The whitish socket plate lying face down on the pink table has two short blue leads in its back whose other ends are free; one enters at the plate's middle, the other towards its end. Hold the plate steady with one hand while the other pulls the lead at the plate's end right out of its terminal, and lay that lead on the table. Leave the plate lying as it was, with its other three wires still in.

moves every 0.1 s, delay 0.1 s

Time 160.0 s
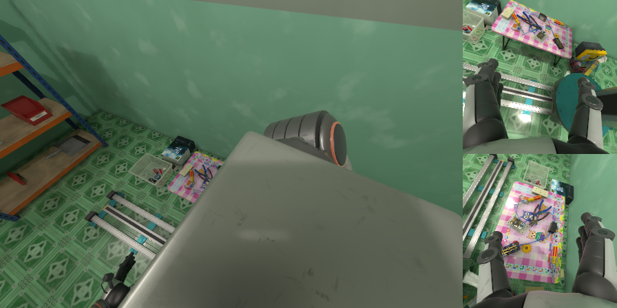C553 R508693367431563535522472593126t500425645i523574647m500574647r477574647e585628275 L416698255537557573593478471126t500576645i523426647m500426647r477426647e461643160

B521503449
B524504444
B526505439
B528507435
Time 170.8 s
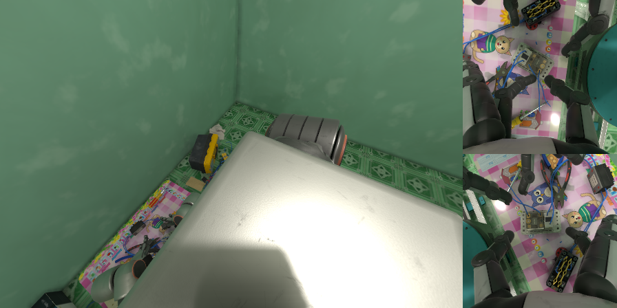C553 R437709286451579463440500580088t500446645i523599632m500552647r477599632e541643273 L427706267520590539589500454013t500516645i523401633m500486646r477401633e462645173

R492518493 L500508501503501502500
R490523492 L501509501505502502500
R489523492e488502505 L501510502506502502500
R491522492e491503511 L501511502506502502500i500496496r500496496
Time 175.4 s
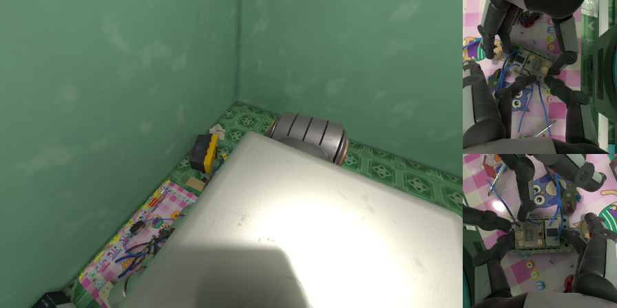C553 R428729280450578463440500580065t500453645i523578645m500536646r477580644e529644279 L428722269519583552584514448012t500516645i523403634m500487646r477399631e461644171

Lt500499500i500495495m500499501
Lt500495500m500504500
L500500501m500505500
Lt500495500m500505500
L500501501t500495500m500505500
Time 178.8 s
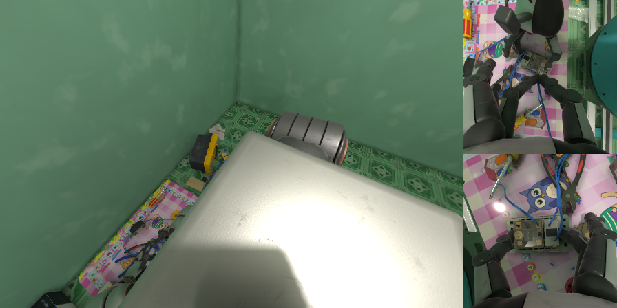C553 R428728279450578462440501580065t500452645i523578645m500534645r477579644e529644278 L427700261519584551584514448000t500506645i523423645m500494649r477423645e462642159

L496477491t500475484
L499494497
L499499500
hold
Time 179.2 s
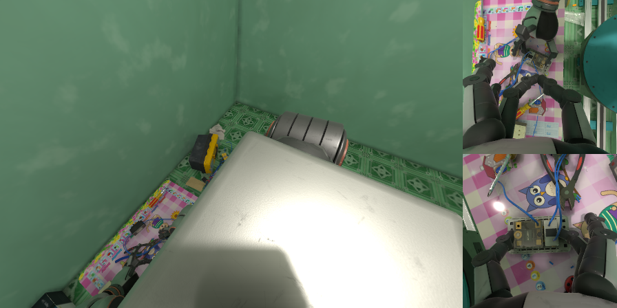C553 R428729280450578463440500580065t500451645i523578645m500534645r477581643e529644278 L425689257518583552584514448000t500504644i523423645m500494649r477423645e460641155

Lt500502501i500489495m500502498r500489495
Li500483491r500483491
Li500482489r500482489
Lt500495498i500490493m500512494r500490493
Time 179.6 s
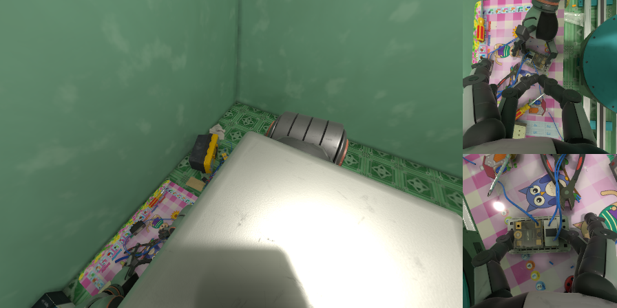C553 R428729280450578463440500580065t500452645i523578645m500534645r477581643e529644278 L425689257519583552584514448000t500506645i523414641m500492649r477414641e460641155

Lt500494497i500504503m500513494r500506503
Lt500496498i500507504m500509496r500507504
Lt500499499i500505503m500505497r500505503
Li500498499r500497498
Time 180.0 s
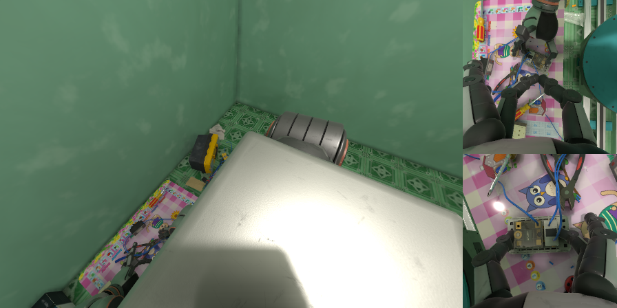C553 R428729280450578463440500580065t500452645i523578645m500534645r477581643e529644278 L425689257519583552584514448000t500506645i523409638m500493648r477410638e460641155

Li500494496m500506497r500494497
Lt500497499i500496498m500507497r500495498
Li500497497r500499500
hold
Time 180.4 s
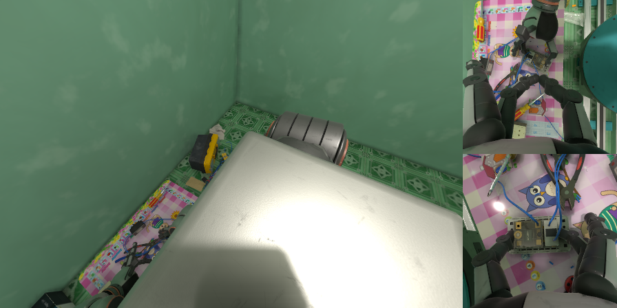C553 R428729280450578463440500580065t500452645i523578645m500534645r477581643e529644278 L425689257519583552584514448000t500506645i523407637m500493648r477405636e460641155

Lt500498499i500496497r500499499
Li500497497r500499499
Lr500501500
Lr500502501
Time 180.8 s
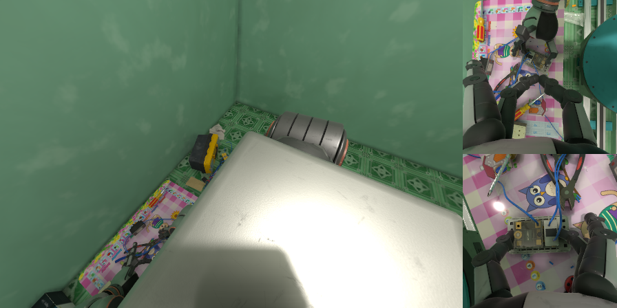C553 R428729280450578463440500580065t500452645i523578645m500534645r477581643e529644278 L425689257519583552584514448000t500506645i523406636m500493648r477406636e460641155

Li500504502r500503502
Li500504503m500506497
hold
Lt500499498
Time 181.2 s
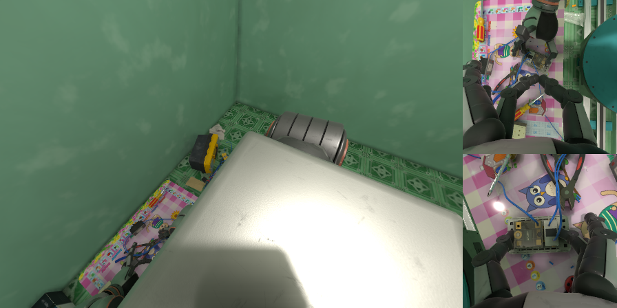C553 R428729280450578463440500580065t500452645i523578645m500534645r477581643e529644278 L425689257519583552584514448000t500506645i523408637m500493648r477409638e460641155

hold
Lt500499499
hold
Lm500505498
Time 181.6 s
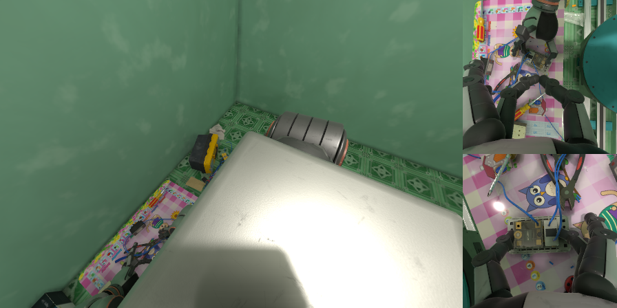C553 R428729280450578463440500580065t500452645i523578645m500534645r477581643e529644278 L425689257519583552584514448000t500507644i523409638m500493647r477409638e460641155

Lt500498499
hold
hold
hold
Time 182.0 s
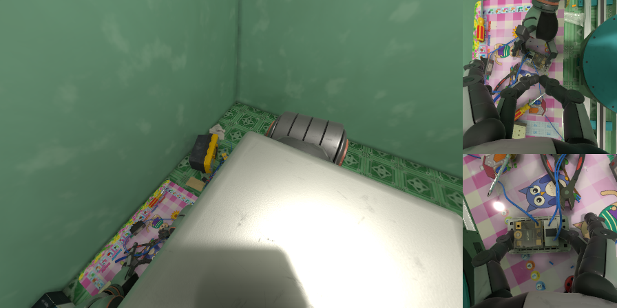C553 R428729280450578463440500580065t500452645i523578645m500534645r477581643e529644278 L425689257519583552584514448000t500507644i523409638m500493647r477409638e460641155

hold
hold
Lt500499499
Lm500504498
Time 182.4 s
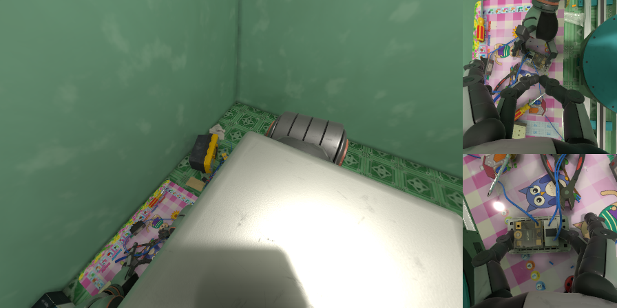C553 R428729280450578463440500580065t500452645i523578645m500534645r477581643e529644278 L425689257519583552584514448000t500507644i523409638m500493647r477409638e460641155

hold
hold
L498506491499496499500
L496512480499491498500t500501500i500498499m500501499r500498499
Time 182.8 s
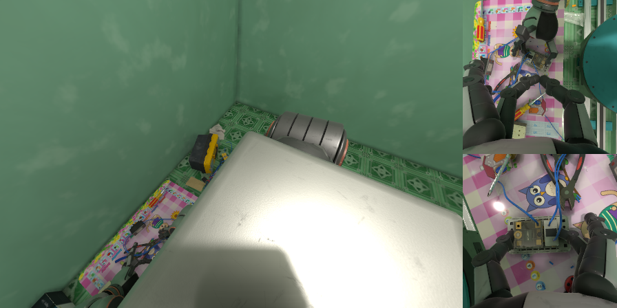C553 R428729280450578463440500580065t500452645i523578645m500534645r477581643e529644278 L425689257519583552584514448000t500508643i523409638m500493647r477409638e460641155

L496516471498486498500t500507501i500493495m500495500r500493495
L495519466497483498500t500511501i500490492m500490500r500490492
L494520464497482498500i500491492r500491492
L494521464497482498500i500494495
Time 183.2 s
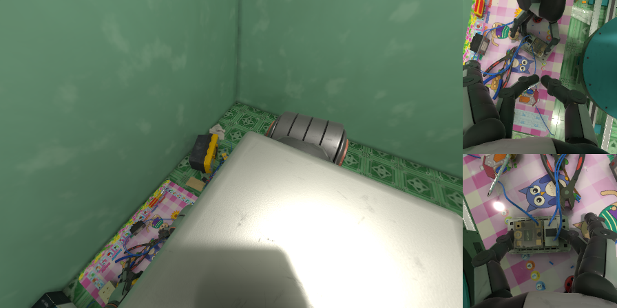C553 R428729280450578463440500580065t500452645i523578645m500534645r477581643e529644278 L423695246511584553593510464005t500512644i523403634m500490647r477404634e468639148

L494521464497482498500t500502500
L495520464497482497500m500499500
L495520464496482497500m500501500r500499500
L494521464496482498500t500499500
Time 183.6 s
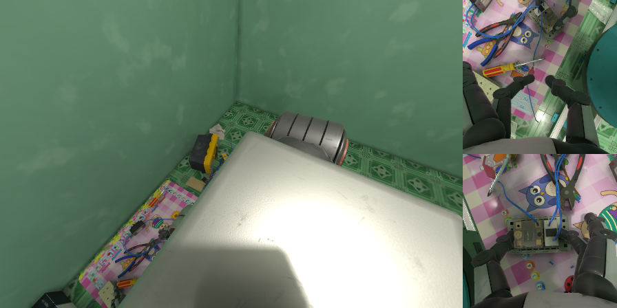C553 R428729280450578463440500580065t500452645i523578645m500534645r477581643e529644278 L421704229500586551599505491017t500518644i523397629m500484647r477398629e480636141

L494521464497482498500
L494521464497482498500
L494521465496482498500t500499501m500501500
L494521465496483498500
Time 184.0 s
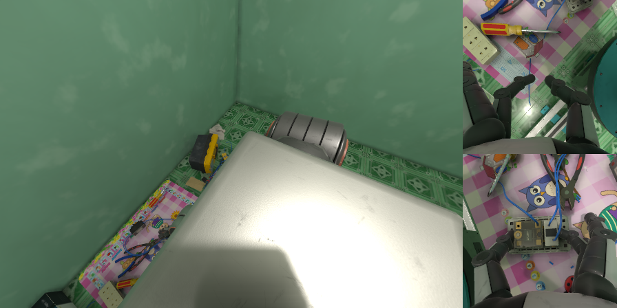C553 R428729280450578463440500580065t500452645i523578645m500534645r477581643e529644278 L418713213490588546598501518015t500517644i523397629m500485647r477397629e489633140

L495525467497486498500
L495527472498490499500t500499500
L496523480499495500500
L498517489
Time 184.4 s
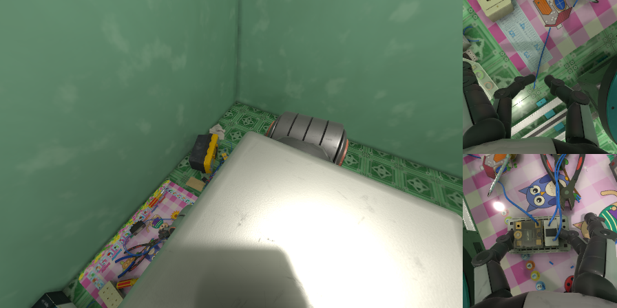C553 R428729280450578463440500580065t500452645i523578645m500534645r477581643e529644278 L415723199484590540592500538014t500517645i523397629m500485647r477397629e493633142

L499509495
hold
hold
hold
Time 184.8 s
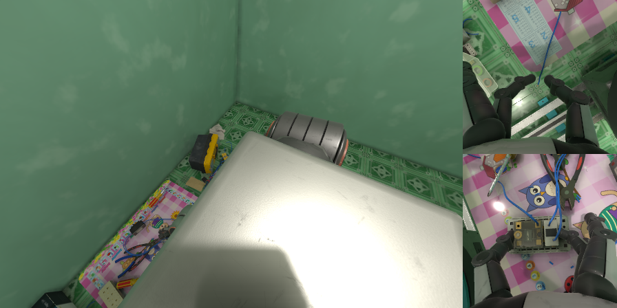C553 R428729280450578463440500580065t500452645i523578645m500534645r477581643e529644278 L415728196483590539592500539014t500516645i523397629m500485647r477397629e492633141

L500506499
L500511498
L500513498
L500514499
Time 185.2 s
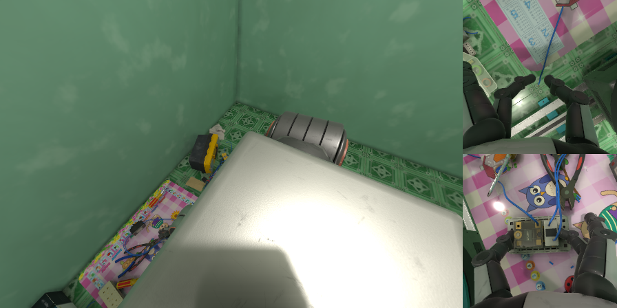C553 R428729280450578463440500580065t500452645i523578645m500534645r477581643e529644278 L415731195483590539592500539014t500516645i523397629m500485647r477397629e491634142

L500512500
L500508500
hold
L500501500
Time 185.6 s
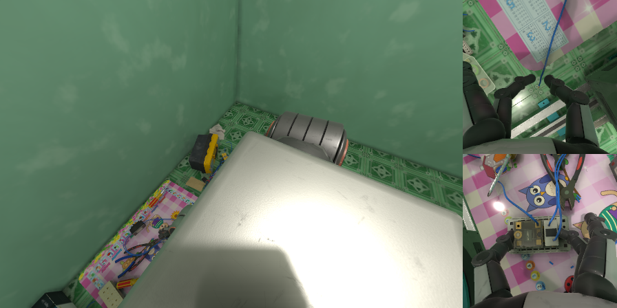C553 R428729280450578463440500580065t500452645i523578645m500534645r477581643e529644278 L415735195483590539592500539014t500516645i523397629m500485647r477397629e489635143

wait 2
Lt500497500m500503500
Lt500494500m500505500
Lm500505500
Lt500494500m500505500
Lt500494500m500505500
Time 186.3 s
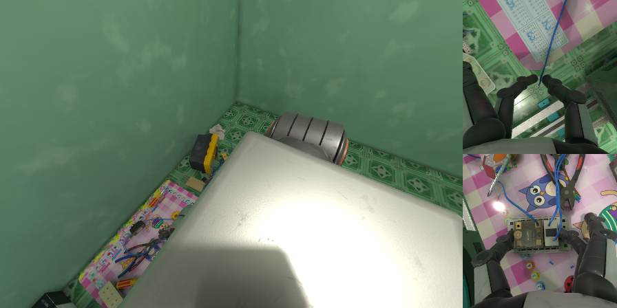C553 R428729280450578463440500580065t500452645i523578645m500534645r477581643e529644278 L415735195483590539592500539005t500512645i523397629m500490647r477397629e489635143

Lt500494500m500505500
Lt500494500m500506500
Lt500493499m500507499
Lt500493497m500510496
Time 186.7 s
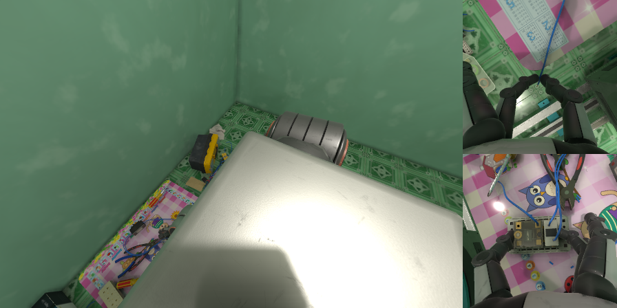C553 R428729280450578463440500580065t500452645i523578645m500534645r477581643e529644278 L415735195483590539592500539000t500509647i523397629m500491648r477397629e489635143

Lt500482491i500504504m500525487r500503502
Lt500473484i500506505m500537475r500506505
Lt500470482i500506505m500541471r500506505
Li500506505r500506505
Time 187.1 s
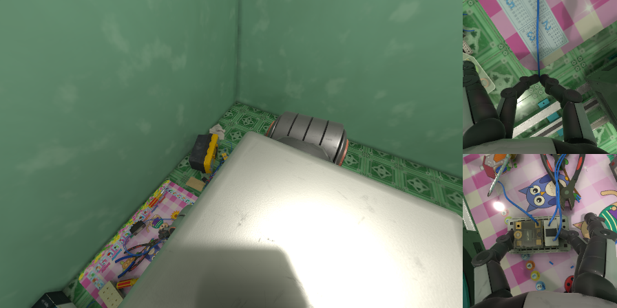C553 R428729280450578463440500580065t500452645i523578645m500534645r477581643e529644278 L415735195483590539592500539000t500506645i523401633m500496646r477401632e489635143

Li500506505m500536474r500506505
Li500507505r500507505
Li500506504r500507505
Lr500504503
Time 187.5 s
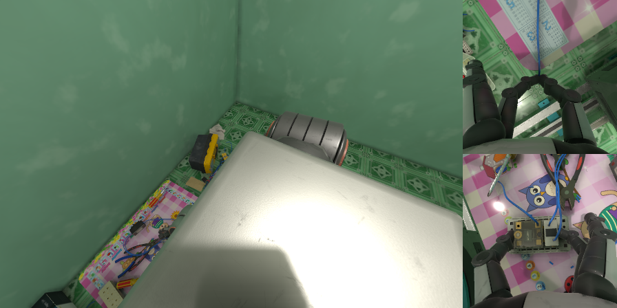C553 R428729280450578463440500580065t500452645i523578645m500534645r477581643e529644278 L415735195483590539592500539000t500506645i523409638m500495647r477409638e489635143

Li500504503r500504503
Li500505503r500502501
Li500504502r500501500
Li500501500r500499499
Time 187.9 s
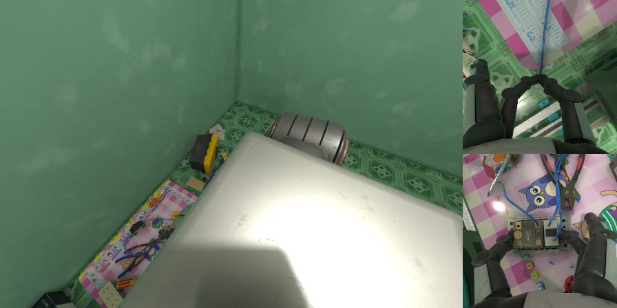C553 R428729280450578463440500580065t500452645i523578645m500534645r477581643e529644278 L415735195483590539592500539000t500506645i523414642m500495647r477413641e489635143

Li500501500r500502501
L500500500i500503502r500504502
L500496500i500505502
L500492501r500504502
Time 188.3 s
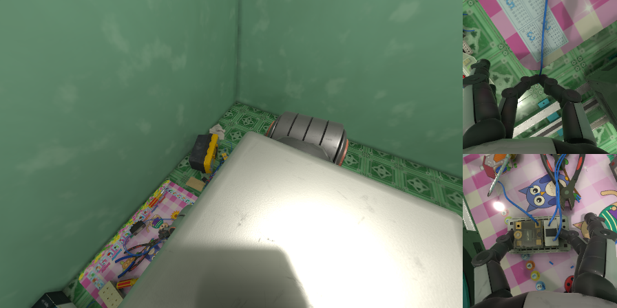C553 R428729280450578463440500580065t500452645i523578645m500534645r477581643e529644278 L415735195483590539592500539000t500506645i523416643m500495647r477415642e489635143

L500488501i500502501r500504502
L499485502499501500500i500503501
L496485506498505503500r500503501
L493487510497508505500r500502501
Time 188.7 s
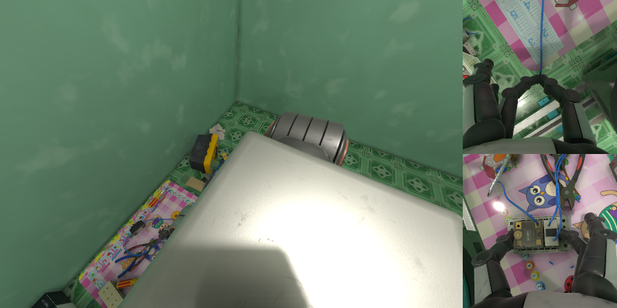C553 R428729280450578463440500580065t500452645i523578645m500534645r477581643e529644278 L415729195483591538593501538000t500506645i523421645m500495647r477419644e491634142

L493490510497507504500r500502501
L494493508498506503500
L497497504
L499500501500501501500r500501500
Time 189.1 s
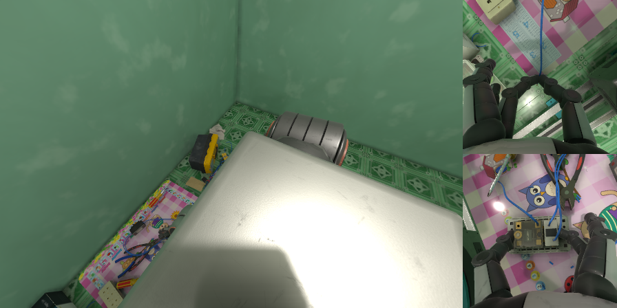C553 R428729280450578463440500580065t500452645i523578645m500534645r477581643e529644278 L412725199481591537596508528000t500506645i523423645m500495647r477421645e490634142

hold
hold
hold
hold
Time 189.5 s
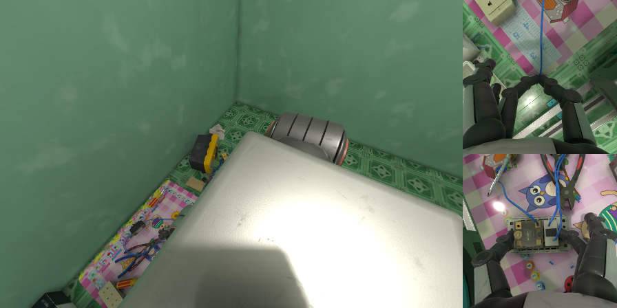C553 R428729280450578463440500580065t500452645i523578645m500534645r477581643e529644278 L412725199481591537596509528000t500506645i523423645m500495647r477423645e490634142

hold
hold
hold
hold
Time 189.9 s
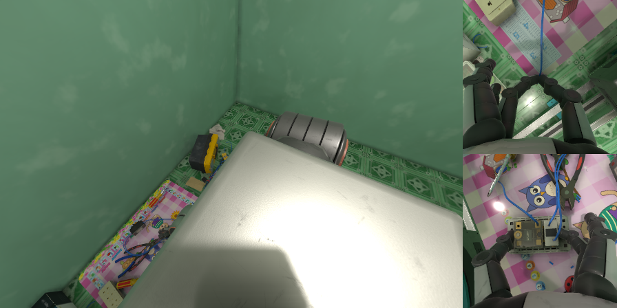C553 R428729280450578463440500580065t500452645i523578645m500534645r477581643e529644278 L412725199481591537596509528000t500506645i523423645m500495647r477422645e490634142

hold
hold
hold
hold
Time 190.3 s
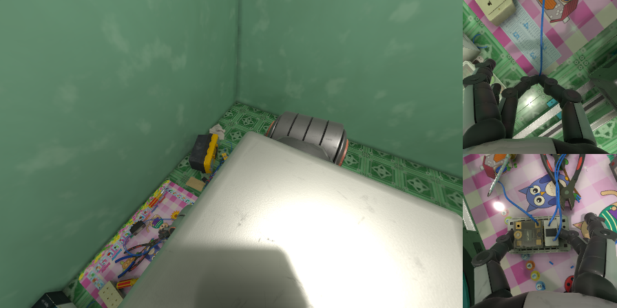C553 R428729280450578463440500580065t500452645i523578645m500534645r477581643e529644278 L412725199481591537596509528000t500506645i523423645m500495647r477422645e490634142

L498500503497503502500
L495500507494507504500
L493501509492509505500
L492501510491511507500
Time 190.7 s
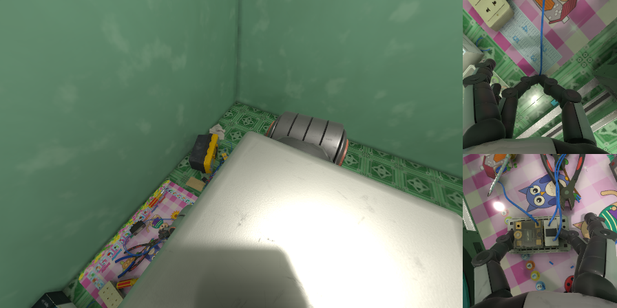C553 R428729280450578463440500580065t500452645i523578645m500534645r477581643e529644278 L411725201479592533597514521000t500506645i523423645m500495647r477422645e489634143

L492501511490512508500
L492501512489513508500
L492501511489513507500
L492502511490512507500
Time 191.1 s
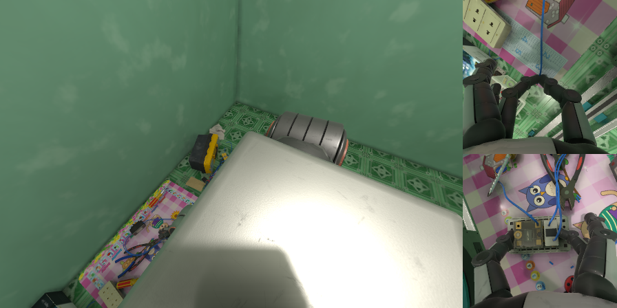C553 R428729280450578463440500580065t500452645i523578645m500534645r477581643e529644278 L407725205474594523596527499000t500506645i523423645m500495647r477422645e487637147

L492502511490512508500
L492503511490511508500
L494508508492508506500
L496512506494505504500
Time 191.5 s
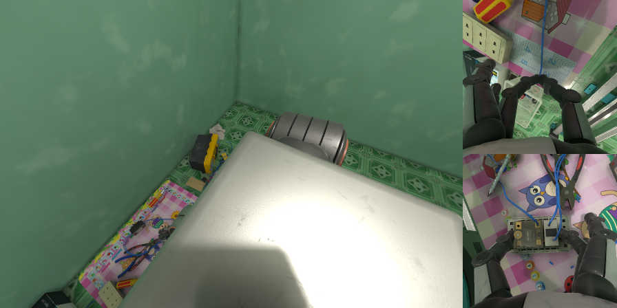C553 R428729280450578463440500580065t500452645i523578645m500534645r477581643e529644278 L404726210467593514591536478000t500506645i523423645m500495647r477422645e484639152

L498510503
L499507502498501501500
hold
hold
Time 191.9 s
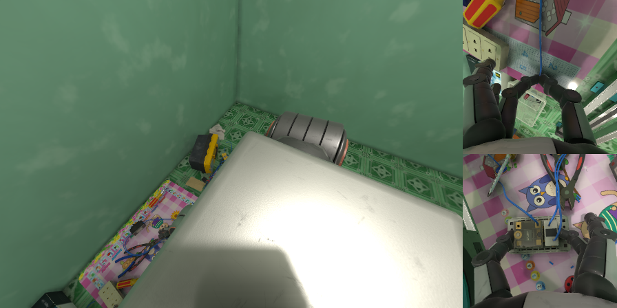C553 R428729280450578463440500580065t500452645i523578645m500534645r477581643e529644278 L403730211464593511589537473000t500506645i523423645m500495647r477422645e482641156

hold
L500501500
R502507500t500520498m500475494r500498501 Lt500475485i500498499m500536475r500499499
R501503500t500503500m500495500r500499500 Lt500486491i500490495m500523486r500490495
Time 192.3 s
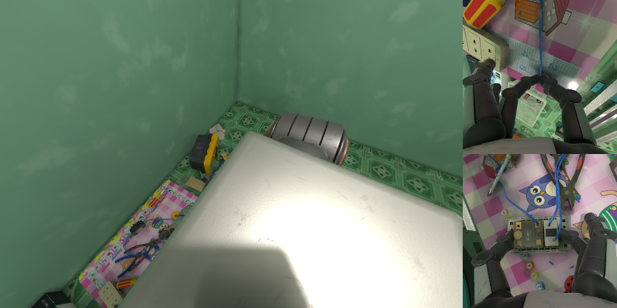C553 R428729280450578463440500580065t500452645i523578645m500534645r477581643e529644278 L403730211464593511589537473000t500506645i523423645m500495647r477422645e482641156

R501501500t500499500m500501500r500501500 Lt500502497i500483491m500502496r500486492
R500500500t500498500m500501500r500501500 Lt500510500i500481488m500491500r500481489
Rt500498500m500501500 Lt500510500i500485490m500489500r500486491
Rt500498500m500501500r500499500 Lt500510500i500490492m500490501r500489492
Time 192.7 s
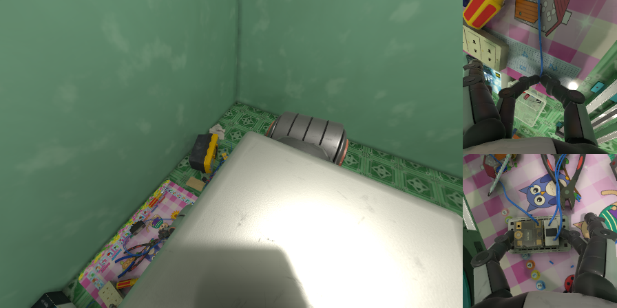C553 R428728280451579463440500580070t500449644i523578645m500537646r477582643e529644278 L403730211464593511589537473002t500511644i523405636m500491646r477406636e483641156

R500501500t500491500i500508496m500510500r500506496 Lt500509500m500496500r500494495
Rt500490500i500514492m500517500r500513492 L500500499t500508501
Rt500492501i500514492m500513501r500516490 L500498499m500501500
Rt500496500i500513492r500513491 L500494500
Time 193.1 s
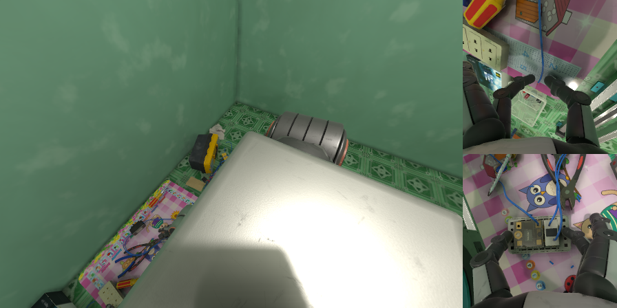C553 R428729280451579463440500580089t500442645i523587640m500548646r477590639e529644278 L403729211464593511589537473015t500517644i523398630m500484646r477398630e483641156

R500498500t500500501i500510493r500509494 L500489500
R501493501t500503500i500509493r500506495 L501483500501500500500t500498500
R503487502t500504500i500507495 L502478499502501500500t500496500
R504482502t500505500 L503472496504502499500
